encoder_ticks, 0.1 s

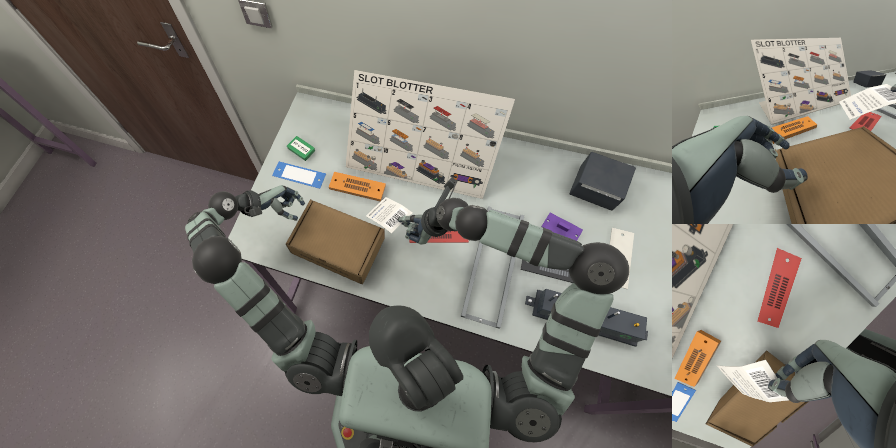R joints 127 18 76 105 49 -26 126, 450 80 167, 32 84 -44, -26 -37 -89, 0, tips 13 34 104, 14 43 105, 6 38 54, -8 35 49. L joints 149 37 -39 90 -68 -37 3, 456 360 140, -15 -71 -69, -98 18 3, 21, tips 12 -16 105, 12 -62 106, 6 -36 62, -8 -33 55. Torso joints 700. Base. Camera -6 47 1184, 38 18 -91, 20 -97 -11
3498,2251,2914,3237,2600,1748,3485,0,13,34,104,14,43,105,6,38,54,-8,35,49,3744,2474,1600,3070,1269,1628,2077,21,12,-16,105,12,-62,106,6,-36,62,-8,-33,55,700,0,0,2048

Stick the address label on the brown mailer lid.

3485,2162,2922,3165,2575,1712,3442,0,14,41,102,15,36,103,6,38,54,-8,35,49,3744,2475,1600,3071,1269,1628,2077,21,12,-16,105,12,-62,105,6,-37,61,-8,-33,55,700,0,0,2048
